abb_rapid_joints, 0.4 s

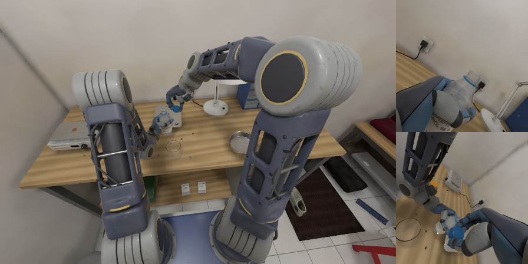R joints 34 16 51 106 21 39 -60, 645 25 252, 0 0 -100, 50 87 0, 21, tips 13 21 104, 18 56 105, 4 54 105, -9 36 47. L joints 7 41 -1 135 -31 -84 91, 709 70 142, 50 -87 -6, -87 -50 1, 25, tips 13 -19 103, 17 -60 104, 3 -52 104, -10 -58 101. Torso joints 530. Camera 140 -9 659, 66 -8 -75, -12 -99 0
T_ROB_R: MoveAbsJ [34.1,16.4,51.5,106.2,21.3,39.0,-60.4], vmax, fine, tool0;
T_ROB_R: g_MoveTo 21.0;
T_ROB_R: Set_thumb [13.1,21.3,104.3];
T_ROB_R: Set_index [18.5,55.7,105.5];
T_ROB_R: Set_middle [4.0,54.1,105.0];
T_ROB_R: Set_ring [-8.7,36.2,46.9];
T_ROB_L: MoveAbsJ [7.4,40.9,-0.5,134.7,-31.1,-83.7,90.8], vmax, fine, tool0;
T_ROB_L: g_MoveTo 24.7;
T_ROB_L: Set_thumb [12.5,-18.6,102.6];
T_ROB_L: Set_index [16.9,-59.9,104.0];
T_ROB_L: Set_middle [3.1,-52.0,104.1];
T_ROB_L: Set_ring [-10.5,-57.8,101.3];
Set_torso [529.7];

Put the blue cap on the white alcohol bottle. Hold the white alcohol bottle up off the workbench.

T_ROB_R: MoveAbsJ [33.3,17.8,51.7,105.0,20.4,39.3,-61.3], vmax, fine, tool0;
T_ROB_R: g_MoveTo 5.6;
T_ROB_R: Set_thumb [14.1,53.3,91.3];
T_ROB_R: Set_index [17.4,36.7,98.0];
T_ROB_R: Set_middle [4.3,39.4,98.1];
T_ROB_R: Set_ring [-8.6,35.5,47.4];
T_ROB_L: MoveAbsJ [7.4,40.8,-0.6,134.8,-31.1,-83.6,90.8], vmax, fine, tool0;
T_ROB_L: g_MoveTo 9.5;
T_ROB_L: Set_thumb [15.2,-46.0,95.3];
T_ROB_L: Set_index [16.8,-44.5,100.9];
T_ROB_L: Set_middle [3.5,-42.1,100.5];
T_ROB_L: Set_ring [-10.0,-52.3,99.7];
